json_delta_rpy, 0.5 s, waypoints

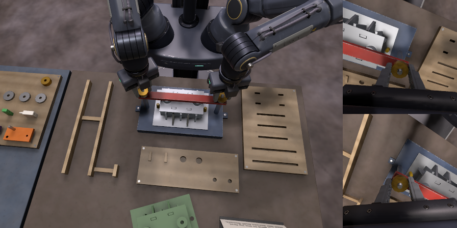R 396 -130 134, 0 0 -100, -56 83 0, 34. L 395 131 132, 0 0 -100, -26 97 0, 34. Base. Camera 765 11 801, -40 -5 -91, -10 100 -2

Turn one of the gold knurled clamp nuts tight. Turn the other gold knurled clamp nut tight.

{"right": {"position": {"x": 0.1, "y": 2.2, "z": 0.4}, "rotation": {"roll": 0.0, "pitch": 0.0, "yaw": 0.4}, "grip": 0.41}, "left": {"position": {"x": -0.3, "y": 0.6, "z": 0.4}, "rotation": {"roll": 0.0, "pitch": 0.1, "yaw": 0.5}, "grip": 0.43}, "base": {"forward": 0.1, "left": 0.1, "turn_left": 0.0}}
